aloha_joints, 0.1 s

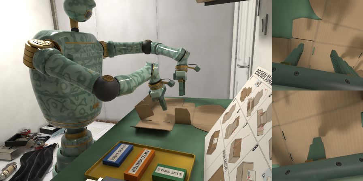R joints 74 7 -78 88 83 -96 110, 507 69 35, 25 24 -94, -4 -97 -25, 0. L joints 101 37 -103 78 126 -82 59, 581 205 77, 3 -21 -98, -4 -98 21, 69. Torso joints 297. Base. Camera 676 -833 349, -32 92 -23, 95 32 -6
[1.755, 0.652, -1.802, 1.366, 2.198, -1.436, 1.035, 0.63, 1.286, 0.129, -1.359, 1.534, 1.445, -1.672, 1.916, 0.00, 0.297, 0.000, 0.000, 0.000]

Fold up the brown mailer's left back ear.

[1.738, 0.614, -1.839, 1.275, 2.121, -1.465, 1.025, 0.84, 1.245, 0.128, -1.372, 1.512, 1.378, -1.619, 1.880, 0.00, 0.297, 0.000, 0.000, 0.001]
